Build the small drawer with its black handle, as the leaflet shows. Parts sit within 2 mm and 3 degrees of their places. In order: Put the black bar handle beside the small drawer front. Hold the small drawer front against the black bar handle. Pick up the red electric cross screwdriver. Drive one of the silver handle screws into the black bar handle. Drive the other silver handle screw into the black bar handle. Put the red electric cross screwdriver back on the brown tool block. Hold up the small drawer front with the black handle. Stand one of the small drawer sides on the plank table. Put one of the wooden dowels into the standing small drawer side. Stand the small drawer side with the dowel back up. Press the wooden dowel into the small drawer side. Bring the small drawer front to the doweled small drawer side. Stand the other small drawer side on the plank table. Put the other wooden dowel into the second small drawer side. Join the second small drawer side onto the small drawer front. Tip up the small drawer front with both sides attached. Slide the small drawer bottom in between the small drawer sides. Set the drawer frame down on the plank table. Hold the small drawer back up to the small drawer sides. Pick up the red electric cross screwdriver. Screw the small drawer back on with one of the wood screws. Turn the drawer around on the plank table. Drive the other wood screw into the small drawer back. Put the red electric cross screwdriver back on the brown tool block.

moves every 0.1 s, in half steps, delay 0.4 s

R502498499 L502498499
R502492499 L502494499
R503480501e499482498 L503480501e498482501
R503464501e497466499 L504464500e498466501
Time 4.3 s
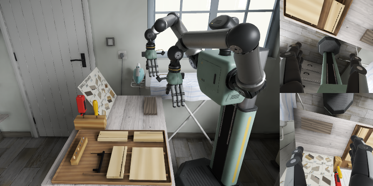C525 R515599556500600500524500403126t500425645i523574647m500574647r477574647e559523617 L540609476499600501475499597126t500576645i523426647m500426647r477426647e586525416

R504458500e496458498 L504458500e497458499
R504464500e495462499 L503464501e496462500
R502476499e495474499 L502476499e496476500
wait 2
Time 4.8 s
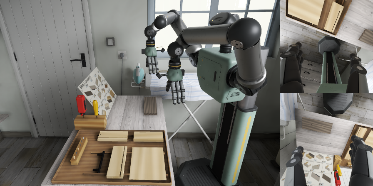C525 R515592556500600500524500403126t500425645i523574647m500574647r477574647e559517617 L540602476499600501475499597126t500576645i523426647m500426647r477426647e587519416

hold
L503498501
hold
B500500498
B501499489
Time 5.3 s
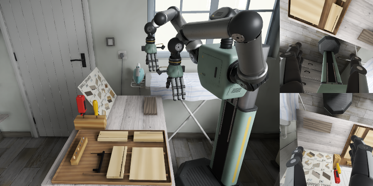C525 R515589556500600500524500403126t500425645i523574647m500574647r477574647e559514617 L540600476500600501476499597126t500576645i523426647m500426647r477426647e586516416

B502498476
B503497463
B503496451
B504494442
B505494434
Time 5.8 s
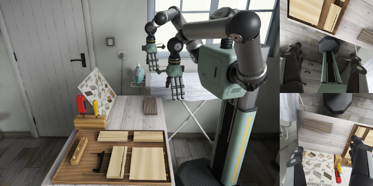C525 R516589560500600500521500402126t500425645i523574647m500574647r477574647e562514620 L538600479499600501479499598126t500576645i523426647m500426647r477426647e582516418

B505494431
B505493426
B505493427
B505494429
B504494434
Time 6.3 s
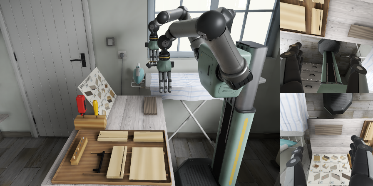C525 R524589588500600500498500400126t500425645i523574647m500574647r477574647e583514636 L528600504500600501502499600126t500576645i523426647m500426647r477426647e557516434

B504495440
B504496452
B503497461
B502498474
B501499488
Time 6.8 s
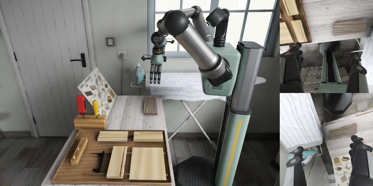C525 R542589617500600500472500404126t500425645i523574647m500574647r477574647e611514648 L524600535500600501527499596126t500576645i523426647m500426647r477426647e534516460

hold
hold
L491508482500492500500t500497500i500503500m500503500r500503500e504498488 B500500500
L479518466500484500500t500494500i500506500m500506500r500506500e508498474
L466526448500474500500t500491500i500509500m500509500r500509500e499512456
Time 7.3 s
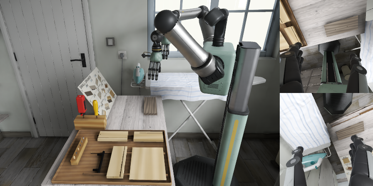C525 R549589624500600500464500407126t500425645i523574647m500574647r477574647e620514650 L524600544500600501535499594126t500576645i523426647m500426647r477426647e528516469

L458534434501468502500t500490500i500509500m500509500r500509500e490528445
L453538426501466502500t500490500i500510500m500510500r500510500e487534440
L453538426502464499500t500492500i500510500m500510500r500510500e489536443
L452538428500464500500t500494500i500511500m500511500r500511500
L453536430501464502500t500494500i500511500m500511500r500511500
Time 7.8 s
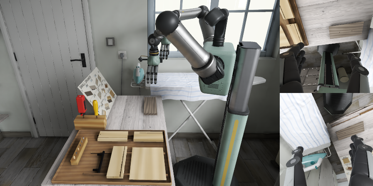C525 R549589624500600500464500407126t500425645i523574647m500574647r477574647e620514650 L517606534500600501518499598113t500567645i523436647m500436647r477436647e528519460

L456536431501466502500t500494500i500511500m500511500r500511500
L455538429498466501500t500493500i500511500m500511500r500511500
L453538430498464501500t500492499i500511500m500511500r500511500e501534460
L453538430500464500500t500491499i500512500m500512500r500512500e504532460
L453536430500466500500t500490500i500512500m500512500r500512500
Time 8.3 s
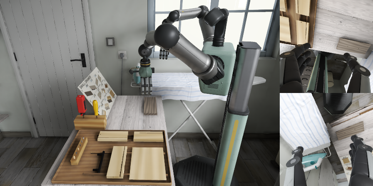C525 R549589624500600500464500407126t500425645i523574647m500574647r477574647e620514650 L503616514500600503484497599087t500557646i523452647m500452647r477452647e526530443

L453536430500466500500t500490500i500512500m500512500r500512500
L454536432501464502500t500490500i500512500m500512500r500512500
L455538429499464503500t500490500i500506500m500506500r500506500
L453538430498466501500t500489500i500506500m500506500r500506500
L454538432500464500500t500488500
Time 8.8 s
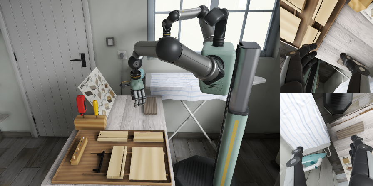C525 R549589624500600500464500407126t500425645i523574647m500574647r477574647e620513650 L489627495500600503452498588058t500545645i523469647m500469647r477469647e527540432

L454536432500464500500t500488500
L453536430500464500500t500496499i500503499m500503499r500503499
L454536432498466501500t500486496i500508498m500508498r500508498
L454536432498466501500t500497500i500500499m500500499r500500499
L452536431501464502500t500498500i500499500m500499500r500499500e490532499
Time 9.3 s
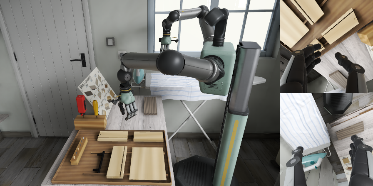C525 R549589624500600500464500407126t500425645i523574647m500574647r477574647e620513650 L475638475500600503425498566033t500530645i523478647m500478647r477478647e528550424

L452536431501464502500t500500501i500496501m500496501r500496501e488536500
L454536432500466500500i500498501m500498501r500498501e484530508
L454536432500466500500e479526515
L454536432498466501500e475532520
L456534435498466501500e472528526
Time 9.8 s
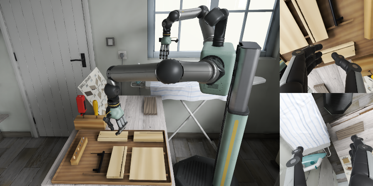C525 R549589624500600500464500407126t500425645i523574647m500574647r477574647e620514650 L461649456500600504407498537025t500523644i523480646m500480646r477480646e526558423

L464526447500472500500
L474516464498480501500
L489508481
hold
L504496500501500502500
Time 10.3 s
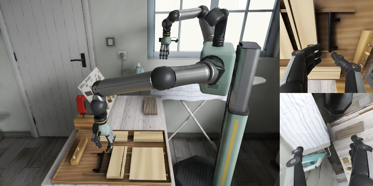C525 R549589624500600500464500407126t500425645i523574647m500574647r477574647e620514650 L449659438500600504400500506025t500522645i523479647m500479647r477479647e520565429

L503496501
hold
hold
hold
R503500505498502501500
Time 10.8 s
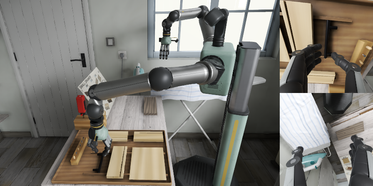C525 R549589624500600500464500407126t500425645i523574647m500574647r477574647e620514650 L447661435499600504400499502025t500522645i523479647m500479647r477479647e519566430

R504500507495502503500e509502504
R504498511493502504500e517502506
R505498513492504507500e520504507
R504500514491506508500e525508511
R505500516488506507500e528510511
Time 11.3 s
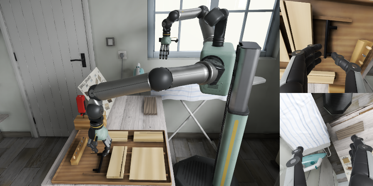C525 R549589624499600498463498407126t500425645i523574647m500574647r477574647e622514650 L447661435499600504400499502025t500522645i523479647m500479647r477479647e519566430

R504498519485506509500e534512514 L503498501
R504498519483508510500e540516516
R506500517481508511500e544522518
R506502517479506515500e546526519
R503500517477506516500e550530521
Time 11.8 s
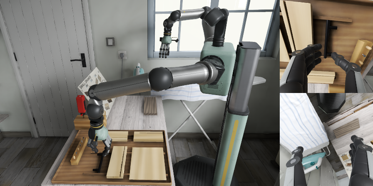C525 R549589628492599488459486410126t500425645i523574647m500574647r477574647e630516654 L447661435499600504400499502025t500522645i523479647m500479647r477479647e519566430

R503500512473506516500e550536521
R501500509471504518500e550542521
R500500504470504520500e548548522
R499498498467502522500e548556525
R498496492465500523500e540562525
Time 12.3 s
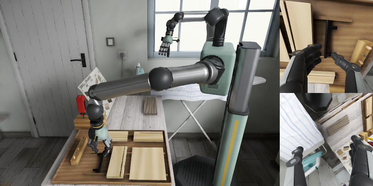C525 R549589632477592468457461418126t500425645i523574647m500574647r477574647e644524659 L447661436499600504400499502025t500522645i523479647m500479647r477479647e519566430

R496496486463498524500e535568523
R495492480462494525500e529574525
R492488472460492526500e520578525
R491484466458490527500e514580524
R491480459458488527500e503586524
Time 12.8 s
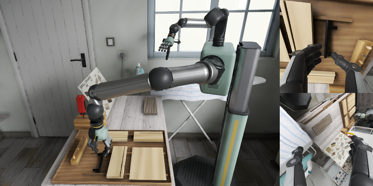C525 R547589630460571442468430436126t500425645i523574647m500574647r477574647e657541665 L447661436499600504400499502025t500522645i523479647m500479647r477479647e519566430

R492478456458486527500e493586523
R491478454458484527500e477584521
R485480455461486524500e467586522
R476486461463490520500
R466492462464492517500e443582518
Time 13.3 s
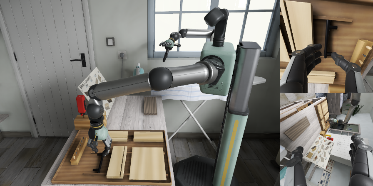C525 R544583620454532417495406467126t500425645i523574647m500574647r477574647e660563672 L447661436499600504400499502025t500522645i523479647m500479647r477479647e519566430

R458502465465494512500e431572513
R449510461469494507500e422564510
R443520455476496503500e419560505
R442528446478496499500e413552499
R445528440482494497500e412536497
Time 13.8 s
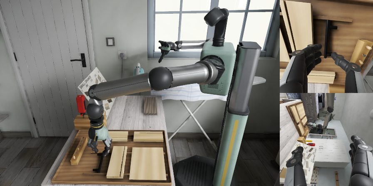C525 R535580609461493408514401502126t500425645i523574647m500574647r477574647e648584676 L447661436499600504400499502025t500522645i523479647m500479647r477479647e519566430

R447530431486494497500e410524494
R452534424491494493500e409514489
R460536421496492493500e412508485
R465536418499492494500e413500483
R471536421501492495500e418494479
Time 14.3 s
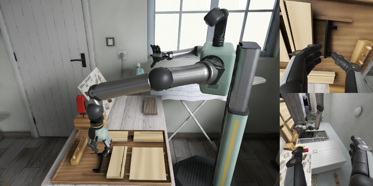C525 R519586593467475409513403522126t500425645i523574647m500574647r477574647e624596676 L447661436499600504400499502025t500522645i523479647m500479647r477479647e519566430

R477538423504492495500e421488477
R483540429509492495500e427484476
R486540434510492494500e432478476
R490540441511494496500e438476474
R494538448511496498500e445476475
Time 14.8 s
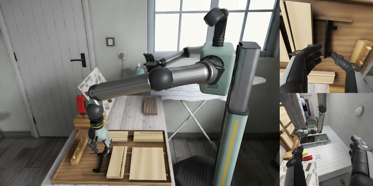C525 R509597571473476407505403523126t500425645i523574647m500574647r477574647e600595671 L447661435499600504400499502025t500522645i523479647m500479647r477479647e519566430

R497538455511496498500e450476474
R496536463513494499500e452472475
R498532469513496499500e460474475
R499528475512498500500e467476480
R500524481510498501500e473482481
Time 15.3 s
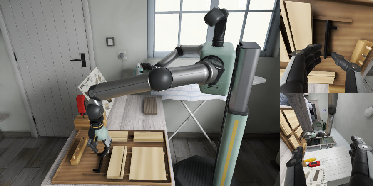C525 R506609554478486403501401514126t500425645i523574647m500574647r477574647e584589664 L447661435499600504400499502025t500522645i523479647m500479647r477479647e519566429

R501520486509498499500e479488485
R501514490507498500500e481486484
R503512493504498500500e485490490
R502506496e489496493
R503504501503500501500e495498496
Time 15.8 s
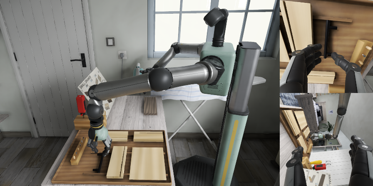C525 R504617547481497402500400503126t500425645i523574647m500574647r477574647e576583659 L447661435499600504400499502025t500522645i523479647m500479647r477479647e519566429

hold
R503496501500500500500
hold
hold
hold
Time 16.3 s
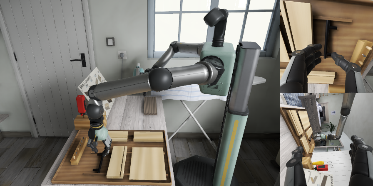C525 R504619546482500402500400500126t500425645i523574647m500574647r477574647e574581658 L447661435499600504400499502025t500522645i523479647m500479647r477479647e519566429

R504498502
R507498503
hold
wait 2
L503506505
L505516509502498499500
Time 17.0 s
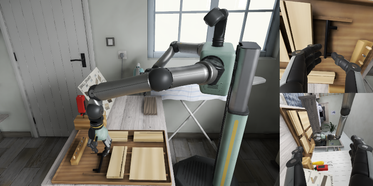C525 R505619546482500402500400500126t500425645i523574647m500574647r477574647e574581658 L447661435499600504400499502025t500522645i523479647m500479647r477479647e519566429

L506528510
L503534510503500501500e490528511
L502534508e492534510
L504532502
L504522502500500500500
L504510502
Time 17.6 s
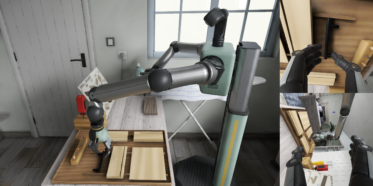C525 R505619546482500402500400500126t500425645i523574647m500574647r477574647e574581658 L447666437500600505400500501025t500522645i523479647m500479647r477479647e518570430

L504504502
hold
hold
Lt500499500i500501500m500502500r500502500
Lt500496500i500505500m500505500r500505500
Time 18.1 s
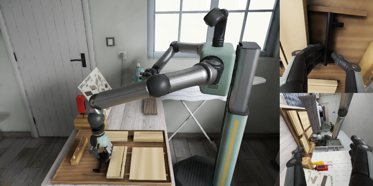C525 R505619546482500402500400500126t500425645i523574647m500574647r477574647e574581658 L447672438500600506400500501025t500522645i523479646m500479647r477479647e517574431

Lm500505500r500505500
Lt500496500m500505500r500505500
Lt500496500i500504500m500505500r500505500
Lt500496500i500504500m500505500r500505500
Lt500496501i500504501m500505500r500505500
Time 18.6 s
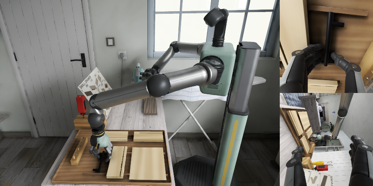C525 R505619546482500402500400500126t500425645i523574647m500574647r477574647e574581658 L447673438500600506400500501023t500521644i523480646m500481647r477481647e517574431

Lt500496501i500504501m500506500r500505500
Lt500501500i500505500m500506500r500503500
Li500506499m500500499r500500499
Li500506500r500500499
Li500502500
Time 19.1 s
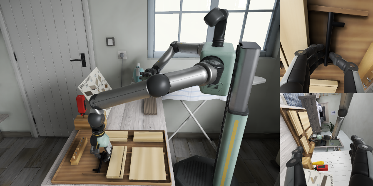C525 R505619546482500402500400500126t500425645i523574647m500574647r477574647e574581658 L447672438500600506400500501010t500516645i523486647m500488647r477488647e517574431

Lt500493498i500502499m500506499r500504499
Lt500487496i500505498m500509498r500507498
Lt500483493i500507497m500510497r500509497
Lt500485494
Li500507497
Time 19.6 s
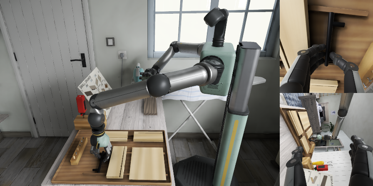C525 R505619546482500402500400500126t500425645i523574647m500574647r477574647e574581658 L447672438500600506400500501011t500518645i523490647m500489646r477489647e517574431

hold
hold
Rt500501500i500499500m500499500r500499500 L503490501
Rt500505500i500495500m500495500r500495500 L503478501
Rt500508500i500492500m500492500r500492500 L504466507500496500500
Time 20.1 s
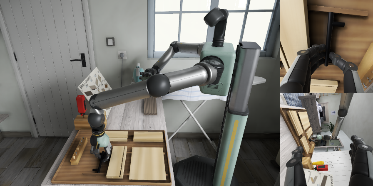C525 R505619546482500402500400500126t500425645i523574647m500574647r477574647e574581658 L447673438500600506400500501007t500515645i523490646m500491647r477491646e517574431

Rt500510500i500490500m500490500r500490500 L510456517500492500500
Rt500510500i500490500m500490500r500490500 L518452534500486500500
Rt500508500i500490500m500490500r500490500 L525454550499478498500
Rt500507499i500490499m500490499r500490499 L529456564499470498500
Rt500506499i500489499m500489499r500489499 L531454575501466497500
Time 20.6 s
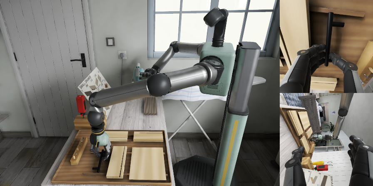C525 R505619546482500402500400500118t500431645i523567647m500567647r477567647e574581658 L448668439500600506400500499007t500515645i523490646m500491647r477491646e519571429

Rt500506500i500489500m500489500r500489500 L535456577501466497500
Rt500507499i500489500m500489500r500489500 L535456577501466497500m500510496e498472508
Rt500509499i500489500m500489500r500489500 L536456576500466496500e493464516
Rt500509500i500489500m500489500r500489500 L535452577500464496500e492464519
Rt500510500i500489500m500489500r500489500 L535456574501464497500e492468519
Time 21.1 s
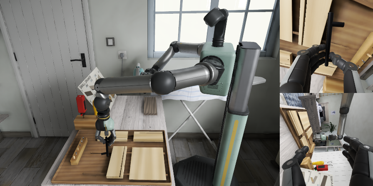C525 R505619546482500402500400500090t500442645i523550646m500550646r477550646e574581658 L454656455500600506403502474007t500515645i523490646m500491647r477491646e522568425

Rt500510500i500488500m500488500r500488500 L535456574501464497500e491464524
Rt500510500i500494500m500494500r500494500 L535456574500464496500e486464532
Rt500510500i500495500m500495500r500495500 L535454577500464496500e487460536
Rt500511500i500496500m500496500r500496500 L535456577501466497500e488460538
Rt500512500 L535456577501466497500e490456541
